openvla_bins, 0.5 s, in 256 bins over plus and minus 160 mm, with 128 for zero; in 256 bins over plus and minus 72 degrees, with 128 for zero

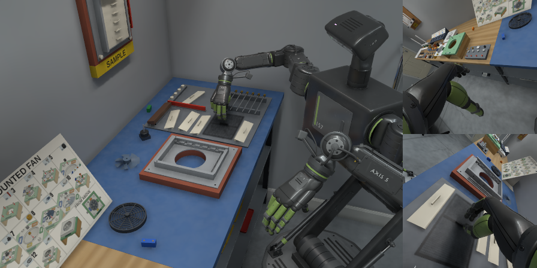R 101 -82 1688, 3 83 56, -35 54 -77, 13, tips 15 33 124, 24 61 125, 6 61 125, -10 40 66, -21 39 60. L 213 207 947, 3 83 56, 91 -25 32, 96, tips 15 12 123, 21 -106 124, 4 -106 125, -13 -107 122, -28 -104 102. Base. Camera 1744, -3 -83 -56

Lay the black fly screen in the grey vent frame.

129 144 140 128 128 129 36 128 128 128 128 128 128 128 128 128 128 128 128 128 128 128 128 128 128 128 128 128 255 128 128 128 128 128 128 128 128 128 128 128 128 128 128 128 128 128 128
